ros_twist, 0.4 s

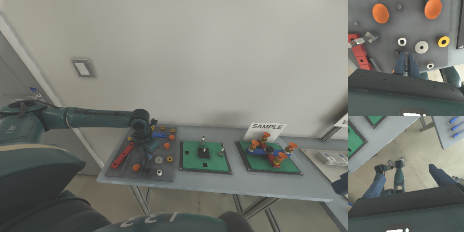R 331 -279 258, 0 0 -100, 0 -100 0, 110. L 339 270 46, 1 0 -100, -17 -99 -1, 10. Base. Camera 108 36 505, 72 33 -61, 42 -91 0

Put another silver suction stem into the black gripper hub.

right_twist: {linear: {x: 0.000, y: 0.000, z: 0.000}, angular: {x: 0.00, y: 0.00, z: 0.00}}
right_gripper: {position: 0.110}
left_twist: {linear: {x: -0.001, y: -0.003, z: 0.025}, angular: {x: 0.00, y: 0.00, z: 0.00}}
left_gripper: {position: 0.000}
cmd_vel: {linear: {x: 0.000, y: 0.000}, angular: {z: 0.000}}
